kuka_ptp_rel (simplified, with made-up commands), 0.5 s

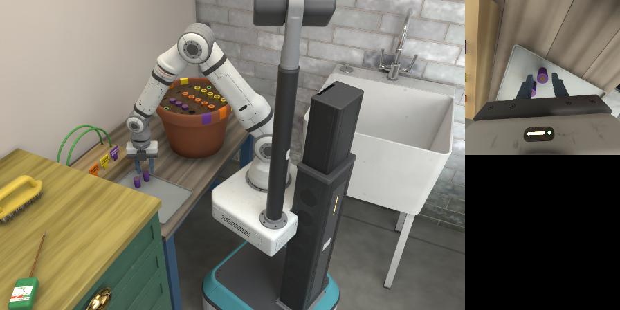R joints -31 32 117 0 30 75, 460 242 55, 1 0 -100, -69 -73 -1, 38. Torso joints 387. Base. Camera -576 920 1046, 52 -60 -61, -75 -67 1

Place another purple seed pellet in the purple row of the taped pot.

PTP_REL {A1 0.00, A2 0.40, A3 -0.01, A4 0.00, A5 -0.37, A6 0.00}
GRIP(13.1)
